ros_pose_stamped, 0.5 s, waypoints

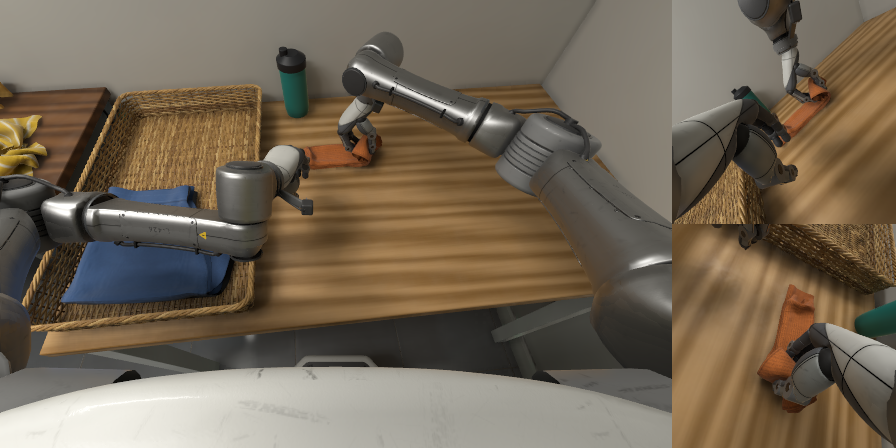R 686 -76 816, -10 -44 -89, 21 87 -45, 12, tips 16 36 134, 25 64 135, 6 64 135, -11 60 132. L 535 84 862, 25 -5 -97, -95 19 -26, 38, tips 14 -23 134, 25 -77 135, 7 -78 135, -11 -78 132. Base. Head 0 58. Camera 125 1 1361, 52 0 -85, 0 -100 0
right_pose: {position: {x: 0.6856, y: -0.0763, z: 0.8159}, orientation: {x: -0.112, y: -0.966, z: 0.230, w: 0.025}}
right_gripper: {position: 0.0120}
right_thumb: {thumb_x: 0.0162, thumb_y: 0.0361, thumb_z: 0.1336}
right_index: {index_x: 0.0247, index_y: 0.0645, index_z: 0.1350}
right_middle: {middle_x: 0.0059, middle_y: 0.0641, middle_z: 0.1350}
right_ring: {ring_x: -0.0111, ring_y: 0.0603, ring_z: 0.1316}
left_pose: {position: {x: 0.5351, y: 0.0839, z: 0.8623}, orientation: {x: -0.627, y: 0.768, z: -0.101, w: 0.082}}
left_gripper: {position: 0.0381}
left_thumb: {thumb_x: 0.0141, thumb_y: -0.0235, thumb_z: 0.1338}
left_index: {index_x: 0.0245, index_y: -0.0775, index_z: 0.1354}
left_middle: {middle_x: 0.0066, middle_y: -0.0780, middle_z: 0.1355}
left_ring: {ring_x: -0.0114, ring_y: -0.0780, ring_z: 0.1318}
base: {forward: 0.0000, left: 0.0000, turn_left: 0.000}
head: {pan: 0.002, tilt: 1.014}

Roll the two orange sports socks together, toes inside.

right_pose: {position: {x: 0.6897, y: -0.0683, z: 0.8208}, orientation: {x: -0.073, y: -0.935, z: 0.346, w: 0.023}}
right_gripper: {position: 0.0111}
right_thumb: {thumb_x: 0.0162, thumb_y: 0.0359, thumb_z: 0.1347}
right_index: {index_x: 0.0245, index_y: 0.0628, index_z: 0.1344}
right_middle: {middle_x: 0.0069, middle_y: 0.0641, middle_z: 0.1350}
right_ring: {ring_x: -0.0111, ring_y: 0.0601, ring_z: 0.1315}
left_pose: {position: {x: 0.5351, y: 0.0841, z: 0.8623}, orientation: {x: -0.626, y: 0.769, z: -0.102, w: 0.082}}
left_gripper: {position: 0.0384}
left_thumb: {thumb_x: 0.0137, thumb_y: -0.0231, thumb_z: 0.1339}
left_index: {index_x: 0.0249, index_y: -0.0779, index_z: 0.1351}
left_middle: {middle_x: 0.0063, middle_y: -0.0773, middle_z: 0.1350}
left_ring: {ring_x: -0.0114, ring_y: -0.0776, ring_z: 0.1316}
base: {forward: 0.0000, left: 0.0001, turn_left: 0.000}
